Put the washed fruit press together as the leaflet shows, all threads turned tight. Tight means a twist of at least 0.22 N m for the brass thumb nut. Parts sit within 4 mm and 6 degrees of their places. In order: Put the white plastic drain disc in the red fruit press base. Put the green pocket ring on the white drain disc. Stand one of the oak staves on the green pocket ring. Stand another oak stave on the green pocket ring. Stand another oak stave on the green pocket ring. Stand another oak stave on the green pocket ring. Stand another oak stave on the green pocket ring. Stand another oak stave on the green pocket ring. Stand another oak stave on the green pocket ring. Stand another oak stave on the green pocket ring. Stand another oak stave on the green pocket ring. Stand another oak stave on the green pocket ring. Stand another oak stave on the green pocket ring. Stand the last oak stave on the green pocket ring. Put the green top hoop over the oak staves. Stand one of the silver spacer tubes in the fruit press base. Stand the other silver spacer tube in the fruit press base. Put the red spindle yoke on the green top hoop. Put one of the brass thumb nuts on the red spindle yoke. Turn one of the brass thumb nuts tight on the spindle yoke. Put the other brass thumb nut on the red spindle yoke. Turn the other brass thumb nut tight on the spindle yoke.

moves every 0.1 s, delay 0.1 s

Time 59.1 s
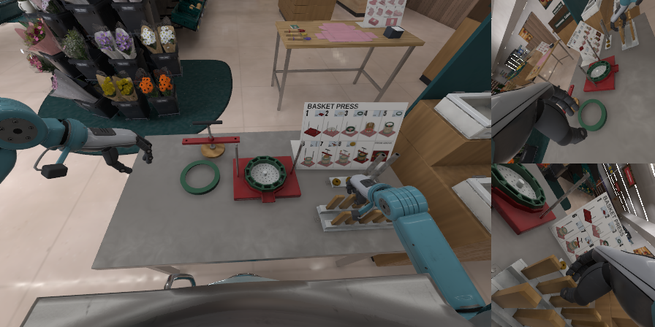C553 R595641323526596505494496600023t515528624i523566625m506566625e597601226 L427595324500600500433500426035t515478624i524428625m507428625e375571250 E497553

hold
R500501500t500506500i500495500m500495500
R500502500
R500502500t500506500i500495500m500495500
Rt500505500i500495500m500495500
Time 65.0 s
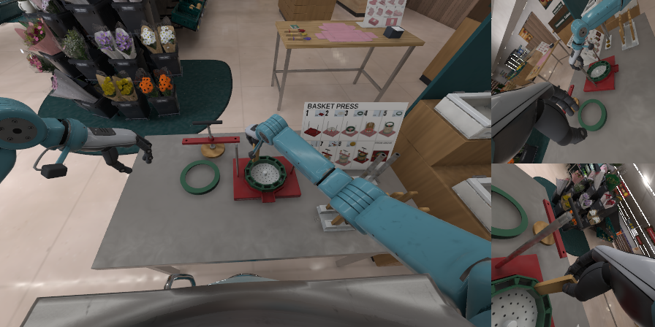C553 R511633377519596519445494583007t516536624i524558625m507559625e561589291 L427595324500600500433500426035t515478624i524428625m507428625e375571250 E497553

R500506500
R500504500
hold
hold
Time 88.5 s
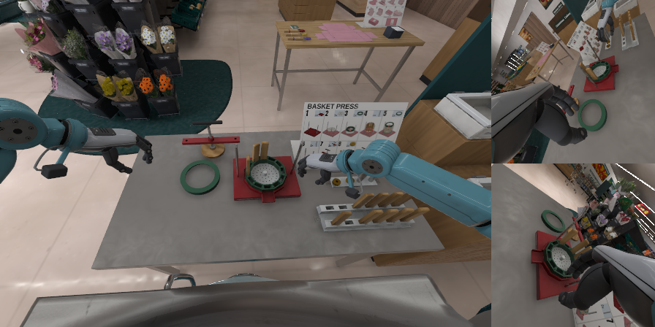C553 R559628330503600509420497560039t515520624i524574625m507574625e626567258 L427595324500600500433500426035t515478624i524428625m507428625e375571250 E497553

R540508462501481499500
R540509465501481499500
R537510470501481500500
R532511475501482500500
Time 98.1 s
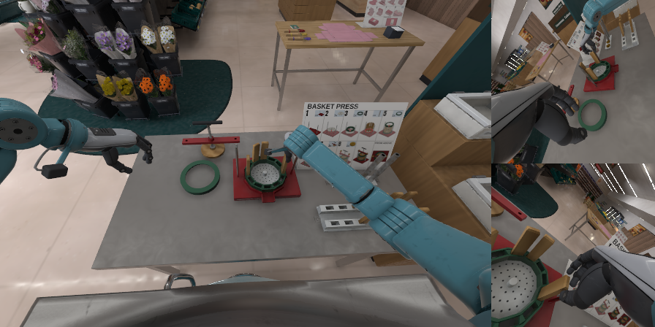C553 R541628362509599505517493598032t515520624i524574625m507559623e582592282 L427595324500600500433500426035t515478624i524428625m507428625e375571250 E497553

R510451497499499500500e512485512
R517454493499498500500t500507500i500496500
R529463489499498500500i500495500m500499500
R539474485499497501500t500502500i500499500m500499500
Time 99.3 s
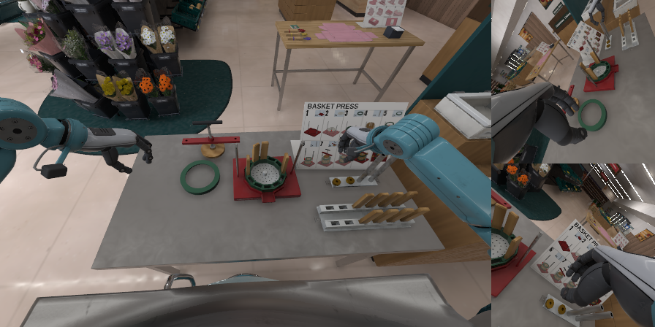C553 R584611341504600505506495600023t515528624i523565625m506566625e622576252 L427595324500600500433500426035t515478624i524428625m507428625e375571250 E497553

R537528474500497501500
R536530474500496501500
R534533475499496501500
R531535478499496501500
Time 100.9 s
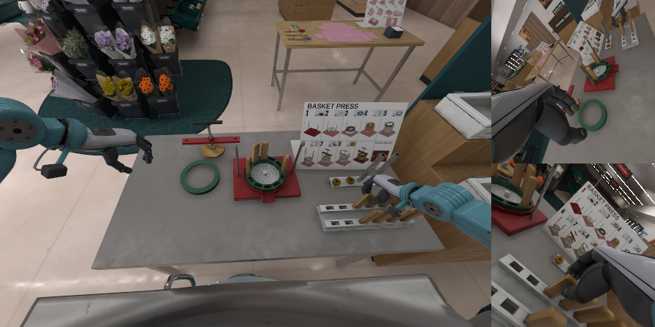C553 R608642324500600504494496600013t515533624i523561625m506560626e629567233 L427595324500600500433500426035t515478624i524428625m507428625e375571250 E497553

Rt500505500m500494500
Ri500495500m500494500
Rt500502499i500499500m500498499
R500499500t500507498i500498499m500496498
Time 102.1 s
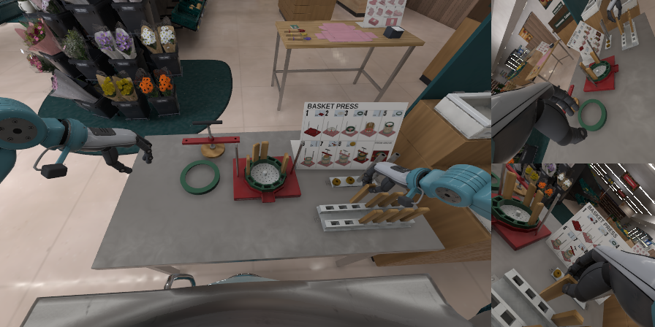C553 R598626327499600504478496597007t516535624i524558625m507557626e633555240 L427595324500600500433500426035t515478624i524428625m507428625e375571250 E497553

R450489515500485500500e489531520
R447490516500485500500e483539523
R446490517500486501500
R446492516500488501500
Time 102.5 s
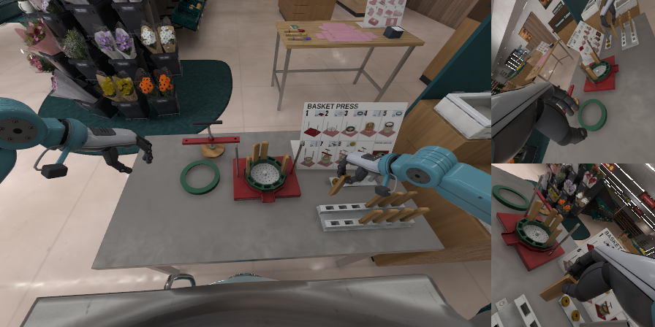C553 R576622333499600503458497591007t515535624i524558625m507557626e626570250 L427595324500600500433500426035t515478624i524428625m507428625e375571250 E497553

R446493516500489500500
R446494517501490500500
R447496518501491501500
R448498519500491501500
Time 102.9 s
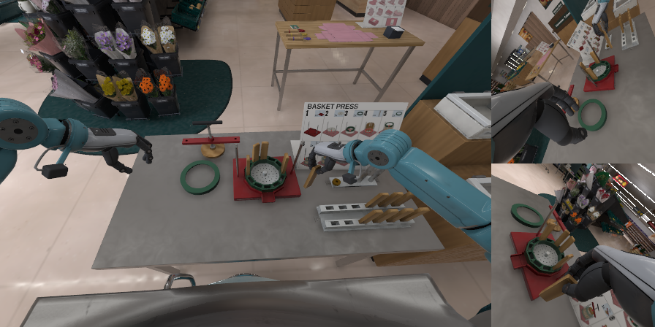C553 R553620340498600503445496583007t515535624i524558625m507557626e613582264 L427595324500600500433500426035t515478624i524428625m507428625e375571250 E497553

R448499521500490500500
R449499523500489500500
R450501525500488500500
R452503528501487501500
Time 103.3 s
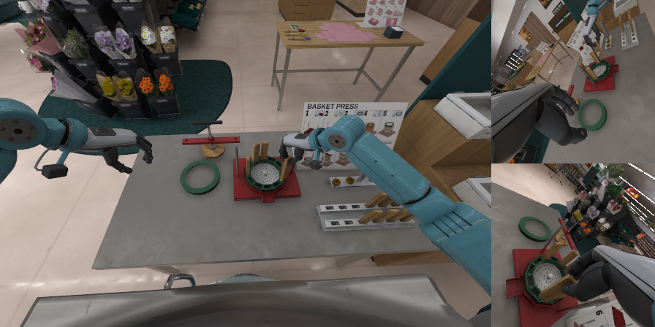C553 R532620350498600502432497573007t515535624i524558625m507557626e597586280 L427595324500600500433500426035t515478624i524428625m507428625e375571250 E497553

R454504530501486501500
R455506532501486500500
R457508532501485500500
R461510529501484501500
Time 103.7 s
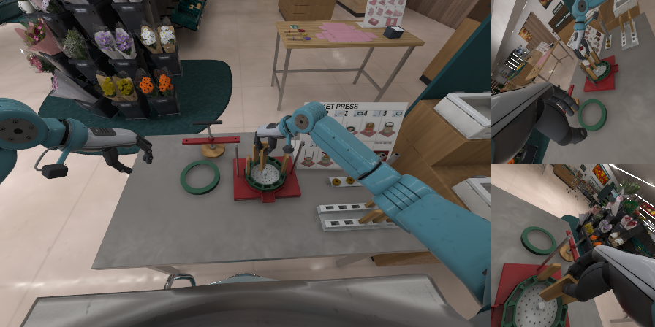C553 R512623363498600502418497557007t515535624i524558625m507557626e577583294 L427595324500600500433500426035t515478624i524428625m507428625e375571250 E497553

R473510521500487501500
R486509512500491500500
R495506505501495500500
hold
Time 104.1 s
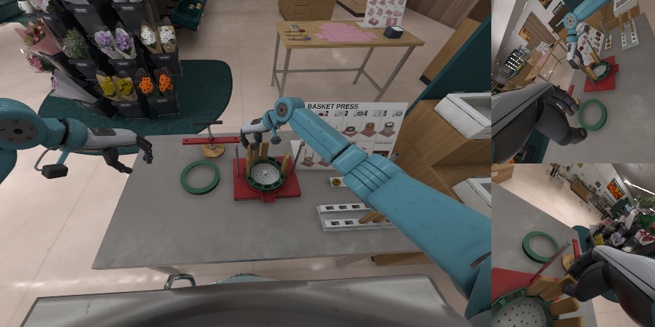C553 R504626369497600501410497544007t515535624i524558625m507557626e566578300 L427595324500600500433500426035t515478624i524428625m507428625e375571250 E497553

R500501500
hold
hold
R501500501500499501500
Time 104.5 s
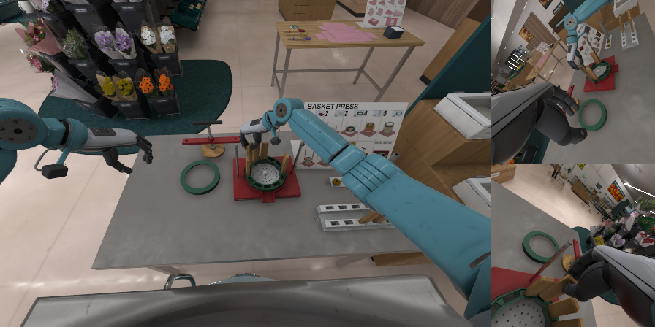C553 R504626369497600502410496544007t515535624i524558625m507557626e566578300 L427595324500600500433500426035t515478624i524428625m507428625e375571250 E497553

R502501502501495501500
R501503502502494501500
R500504501501496501500
R500505500
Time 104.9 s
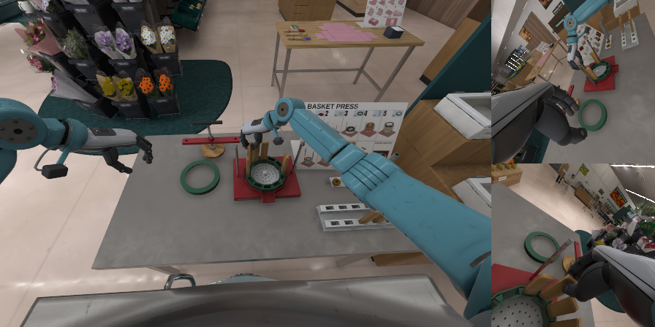C553 R505628370495600503408494538007t515535624i524558625m507557626e565578300 L427595324500600500433500426035t515478624i524428625m507428625e375571250 E497553

R500505500
R501506500
R500506500
R500506500
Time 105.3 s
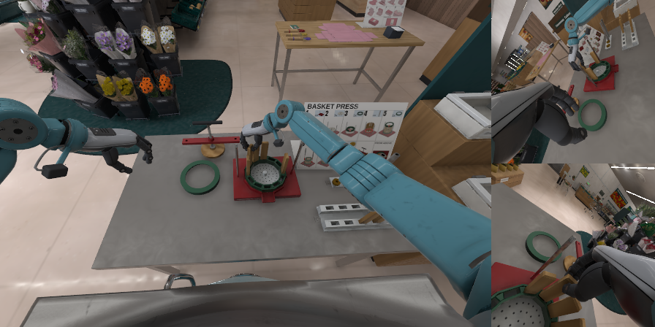C553 R505630370495600503408494538007t515535624i524558625m507557626e564578300 L427595324500600500433500426035t515478624i524428625m507428625e375571250 E497553

R500506500
R500506500
R500505500
R500505500
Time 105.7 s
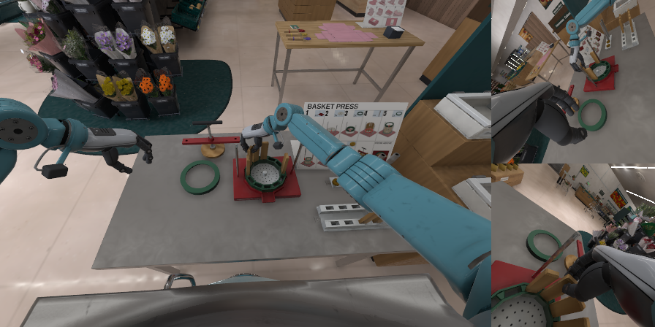C553 R505632370495600503408494538007t515535624i524558625m507557626e563579299 L427595324500600500433500426035t515478624i524428625m507428625e375571250 E497553

R500506500
R500506500
R500505500
R500504500
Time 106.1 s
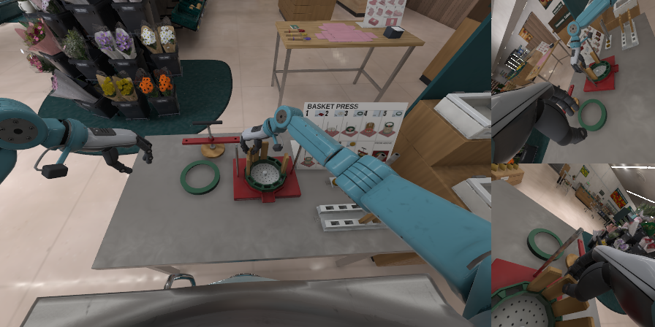C553 R505635370495600503408494538007t515535624i524558625m507557626e562579299 L427595324500600500433500426035t515478624i524428625m507428625e375571250 E497553

R500503500
hold
hold
R500500499t501508498i499496499m499495498
Rt500501500i500499500m500499500
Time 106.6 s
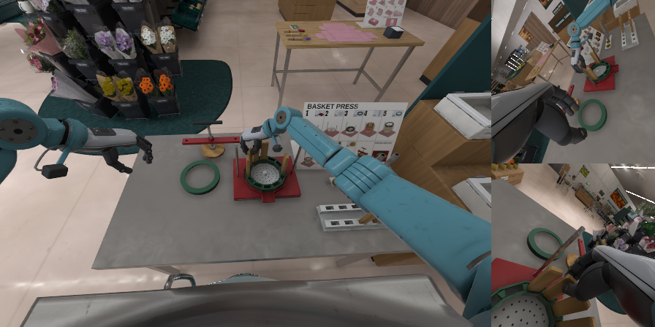C553 R505635370495600503408494538007t516535624i524558625m507557626e562579299 L427595324500600500433500426035t515478624i524428625m507428625e375571250 E497553

R500500500t500499500i500501500m500501500
Rt500499500i500502500m500502500
R500500500t500498500i500503500m500502500
R500498500t500498500i500503500m500503500
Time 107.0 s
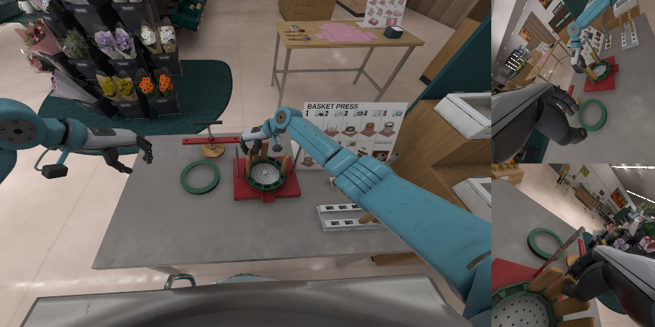C553 R505635370495600503408494538012t515533625i524560626m507559626e562579299 L427595324500600500433500426035t515478624i524428625m507428625e375571250 E497553

R501491500t500495500i500505500m500507500
R501482500t500496500m500506500
R500474500m500504499
R500470500m500501499
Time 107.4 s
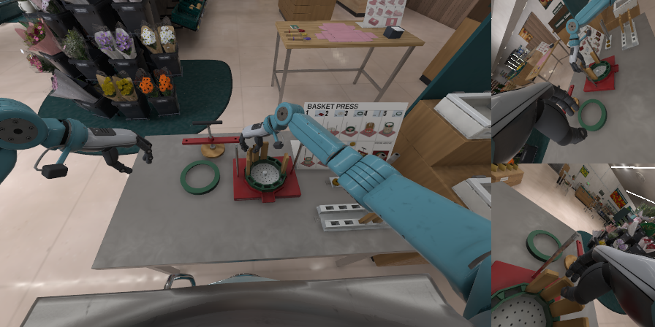C553 R505628370495600503408494538021t515529625i524565626m507565626e565578300 L427595324500600500433500426035t515478624i524428625m507428625e375571250 E497553

R500474500
R499481500
R500490500
hold
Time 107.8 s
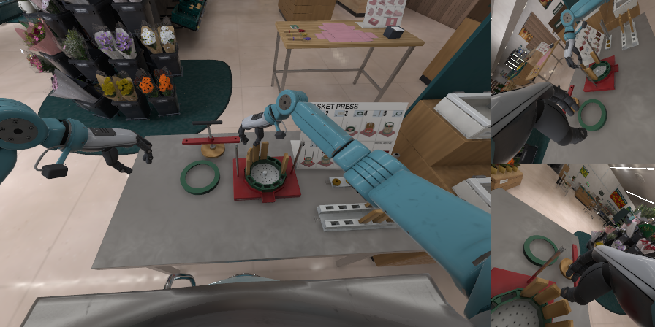C553 R505620370495600503408494538022t515529625i524565626m507565625e567576301 L427595324500600500433500426035t515478624i524428625m507428625e375571250 E497553

hold
hold
B501497505
B503490519
B507480536
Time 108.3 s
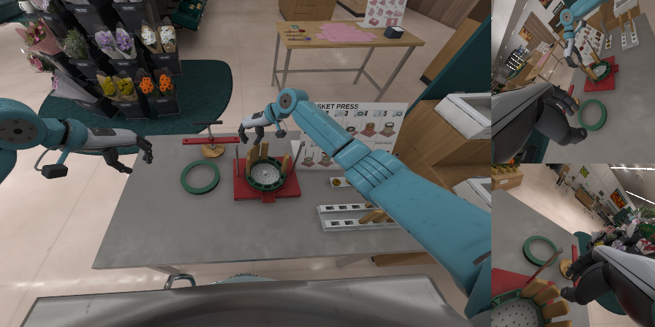C553 R505620370495600503408494538022t515529625i524565626m507565625e567576302 L427595324500600500433500426035t515478624i524428625m507428625e376571249 E497553

B510472549
B511470554
B510473550
B508480538
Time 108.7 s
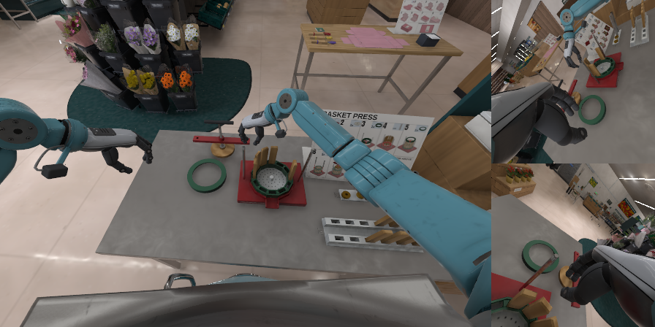C553 R505620370495600503408494538022t515529625i524565626m507565625e566576302 L427595324500600500433500426035t515478624i524428625m507428625e376571248 E497553

B504490519
R499500500
hold
hold
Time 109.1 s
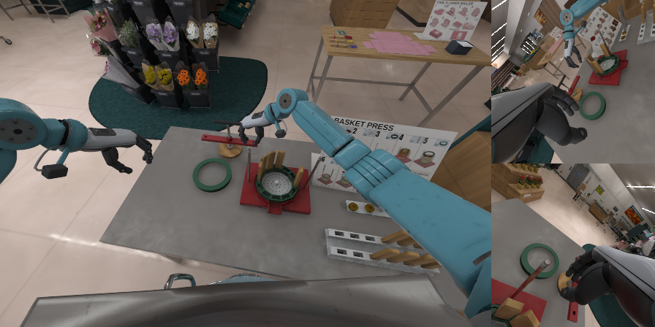C553 R505620370495600503408494538022t515529625i524565626m507565625e566576301 L427595324500600500433500426035t515478624i524428625m507428625e375571250 E497553

hold
hold
hold
hold
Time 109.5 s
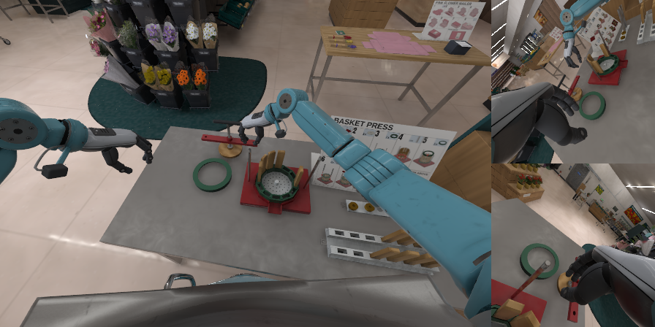C553 R505620370495600503408494538022t515529625i524565626m507565625e567576301 L427595324500600500433500426035t515478624i524428625m507428625e375571250 E497553

R504496497500496500500 L502499501503499497500
R510492493500491500500t500499500i500501500 L505500504506498494500m500499500
R521489485500486500500 L511513510508498493500
R531490477500483500500 L518529515509498493500
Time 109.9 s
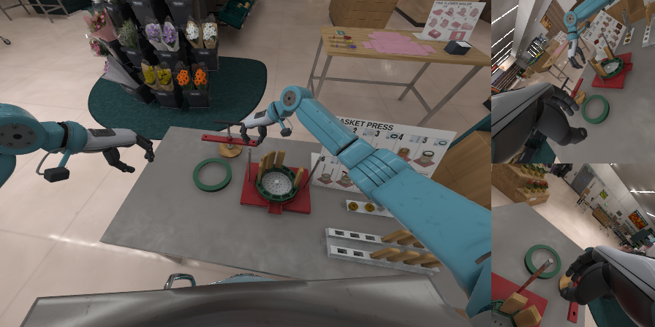C553 R509617366495600503404494527022t515528625i524566626m507565625e571576300 L430597327507600507435510425036t515478624i524428625m507428625e376574248 E497553

R540493471500481500500 L522541519508498494500
R543495467499480500500 L522546520506498495500
R544496465499480500500 L521549521504498497500
R543499464499481499500 L519550521503499498500
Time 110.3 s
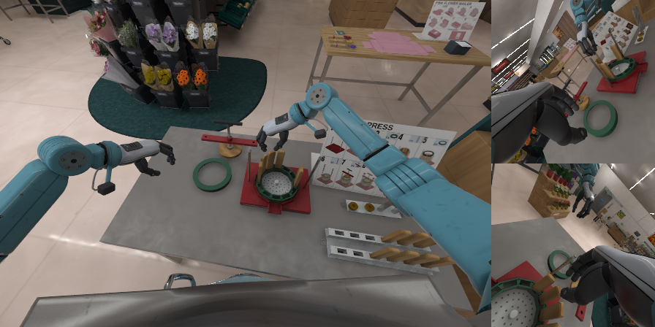C553 R526614353494600502400494500023t515528625i524566626m507565625e586578294 L439615335514598516438521425036t515478624i524428625m507428625e385586247 E497553

R542502463499481499500 L517550522
R541505461499480500500 L515551522
R540507460499480500500 L514551522501500500500
R539508460499480500500 L513551520
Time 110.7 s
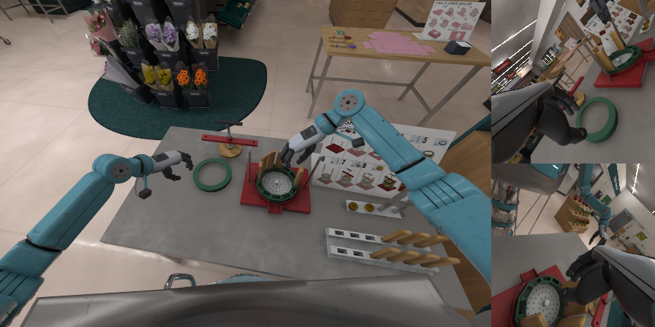C553 R543616337495600500404495472023t515528625i524566626m507565625e599579285 L446637344515597517438523425036t515478624i524428625m507428625e397595253 E497553

R538510459499480499500 L512550518
R538511459499480499500 L509549515
R538511460499480500500 L506539510
R539511460499480500500 L503528505
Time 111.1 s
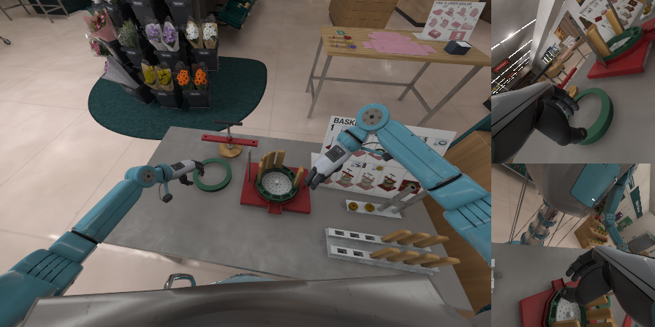C553 R559620320495600499416496446023t515528625i524566626m507565625e611577275 L450656350515597517438523425036t515478624i524428625m507428625e407598259 E497553

R540511460499481499500 L500514502
R540511461499481499500
R541510463499481500500
R542510464499481500500 L500500500
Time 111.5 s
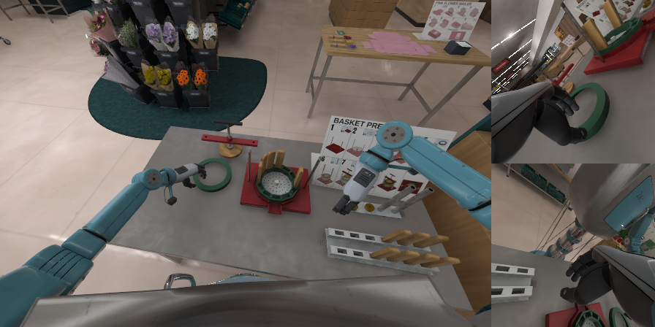C553 R576624304497600497434496425023t515528625i524566626m507565625e621572263 L450660351515597518438523425036t515478624i524428625m507428625e409599260 E497553

R542510465500481500500
R543510466500481499500
R543509468500481499500
R541510470499480499500
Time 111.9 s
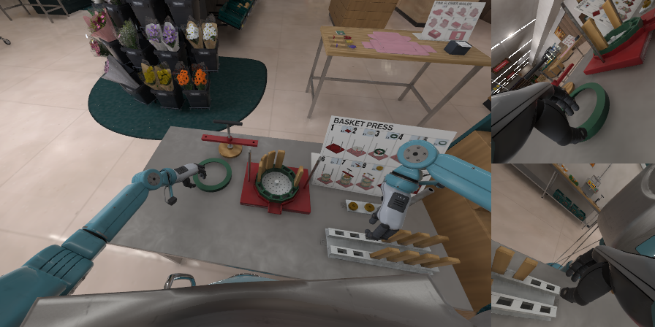C553 R595629289498600497457496410023t515528625i524566626m507565625e629562254 L450660351515597518438523425036t515478624i524428625m507428625e409599260 E497553

R536511474499481500500
R529512478500483500500
R518515486500487499500
R508517494500492499500
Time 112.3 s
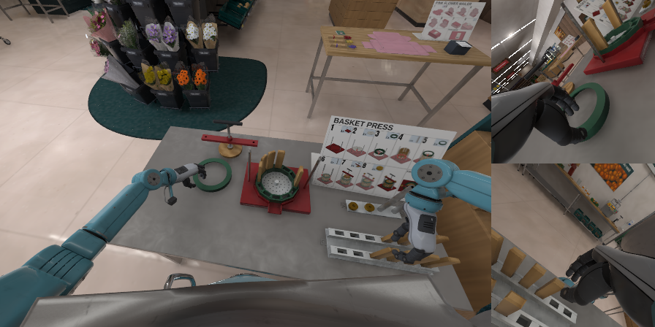C553 R607634280499600496481496402023t515528625i524566626m507565625e632556249 L450660351515597518438523425036t515478624i524428625m507428625e409599260 E497553

R502519499
R500519500
R499512500
R500504500
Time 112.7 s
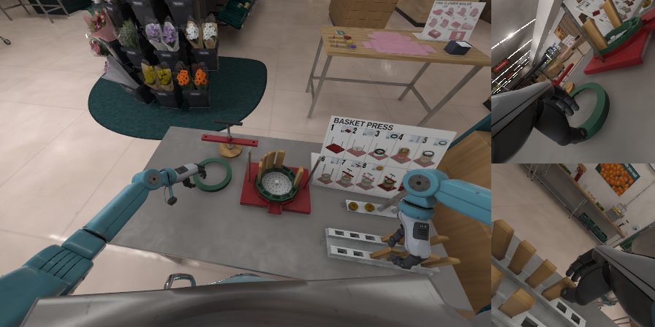C553 R607641280499600496483496401023t515528625i524566626m507565625e630561250 L450660351515597518438523425036t515478624i524428625m507428625e409599260 E497553

hold
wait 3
R499500500
L499500500
hold
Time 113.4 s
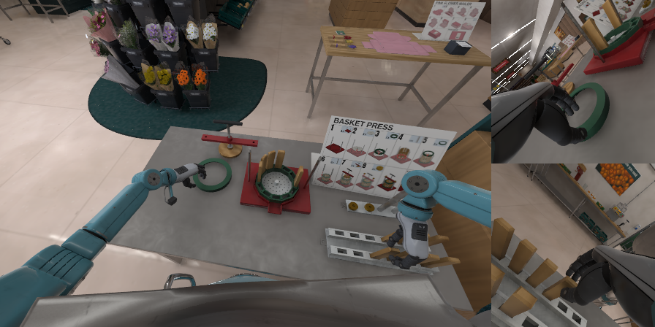C553 R607641280499600496483496401023t515528625i524566626m507565625e630561250 L450660351515597518438523425036t515478624i524428625m507428625e409599260 E497553

hold
hold
R500501501t500506500i500494500m500495500
R500502502
R500502501t500506500i500494500
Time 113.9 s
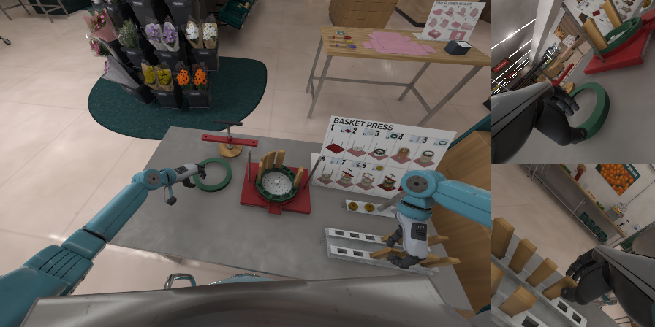C553 R607641280499600496483496401015t515532625i524562626m507562625e630562250 L450660351515597518438523425036t515478624i524428625m507428625e409599260 E497553

Rt500506500i500494500m500495500
Rt500505500i500494500m500495500
Rt500501500m500495500
Rt500505498i499497499m499499499
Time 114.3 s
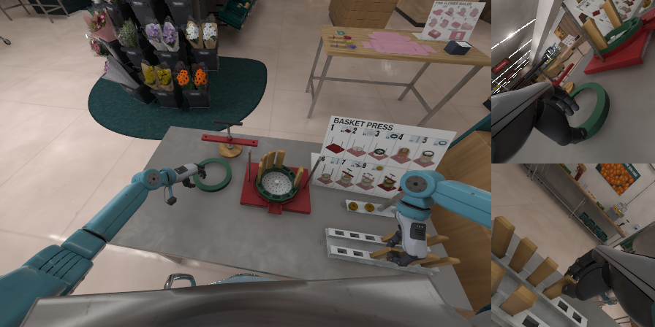C553 R607642280499600496483496401009t515534625i524557626m507558626e630562250 L450660351515597518438523425036t515478624i524428625m507428625e409599260 E497553

R500499500t501511496i499496498m499498498
R500489500t502518494i498494497m499496497
R500478500m500494497
R499474501i498492497m500493497
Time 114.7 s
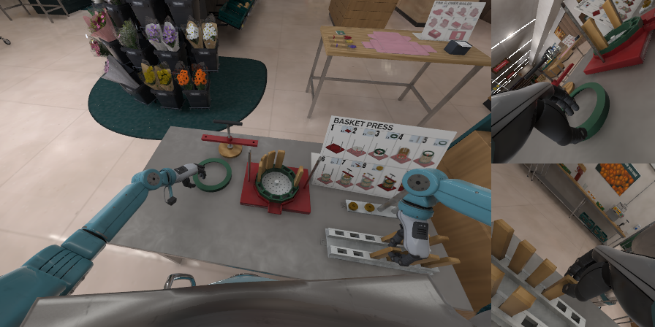C553 R607637280499600496483496401007t515536624i524558626m506559625e631559250 L450660351515597518438523425036t515478624i524428625m507428625e409599260 E497553

R497475502500502500500
R488479508500508500500
R477483515500513500500
R466486522500515501500e493516513
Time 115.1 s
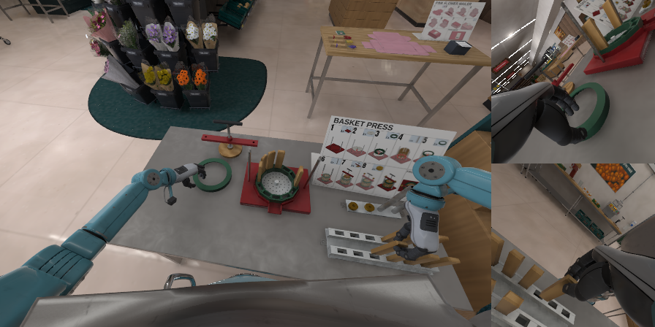C553 R602628283499600497473497404007t515536624i524558626m507559625e631556251 L450660351515597518438523425036t515478624i524428625m507428625e409599260 E497553

R459488527500516501500
R455490529500515500500
R454492529500514500500
R454492530500513500500e480519529
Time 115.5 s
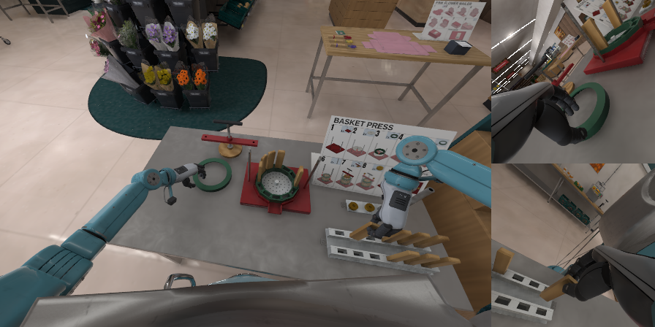C553 R584623295499600497453497412007t515536624i524558626m507558625e625567259 L450660351515597518438523425036t515478624i524428625m507428625e408599260 E497553

R455492530500512500500e479515531
R455493531500511500500e476516531
R455494530500510501500
R455494531501509501500 L500500500
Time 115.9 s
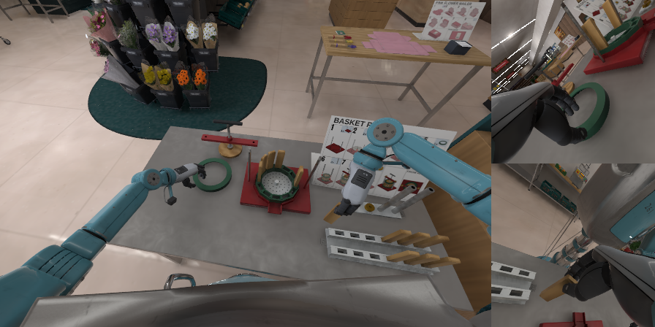C553 R565620308498600497439496421007t515536624i524558626m507558625e615574273 L450659351515597518438523425036t515478624i524428625m507428625e408599259 E497553

R455495531501509500500
R455497531500510500500
R455499531500511500500
R455501531501512500500
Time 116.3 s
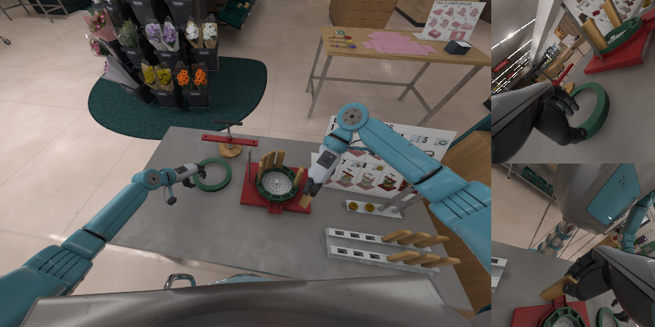C553 R545619321498600497428496430007t515536624i524558626m507558625e600578285 L450660351515597518438523425036t515478624i524428625m507428625e408599260 E497553

R455503531501512500500
R455505531501514501500
R456508531501515501500
R459511529501516500500
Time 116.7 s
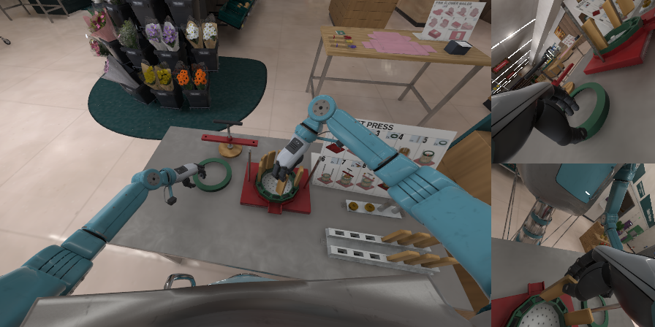C553 R526621334497600497416496446007t515536624i524558626m507558625e585579294 L450660351515597518438523425036t515478624i524428625m507428625e408599260 E497553

R464512526501516500500
R476512518501513500500
R488510510501509500500
R496506504501505500500
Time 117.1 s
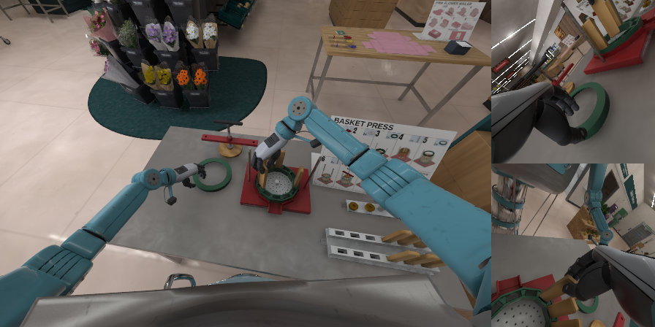C553 R515626342497600498408497462007t515536624i524558626m507558625e575580297 L450660351515597518438523425036t515478624i524428625m507428625e409599260 E497553

hold
hold
hold
R501501500501501501500
R501502500501503502500
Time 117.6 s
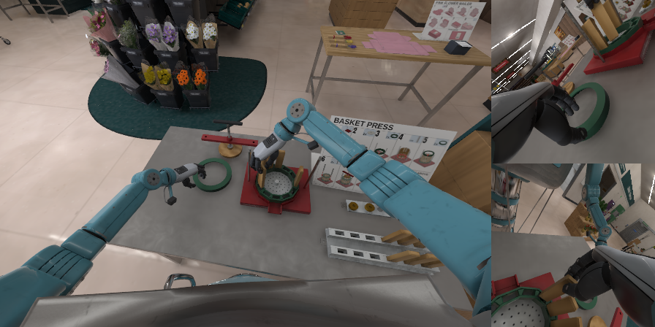C553 R515626343497600499407497464007t515536624i524558626m507558625e576580296 L450660351515597518438523425036t515478624i524428625m507428625e408599260 E497553

R501503500500503502500
R501504500
R500505500
R500506500
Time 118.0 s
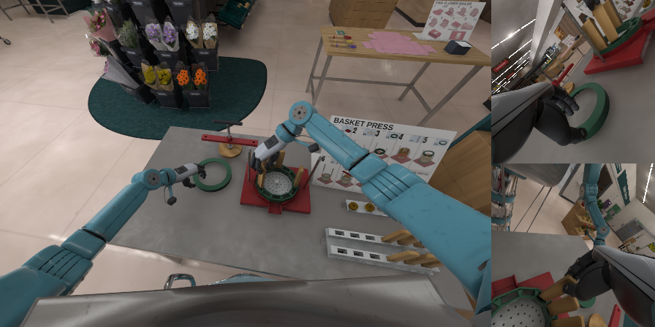C553 R515628343495600499406495467007t515536624i524558626m507558625e577582295 L450660351515597518438523425036t515478624i524428625m507428625e408599260 E497553

R500506500
R500506500
R500506500
R500506500
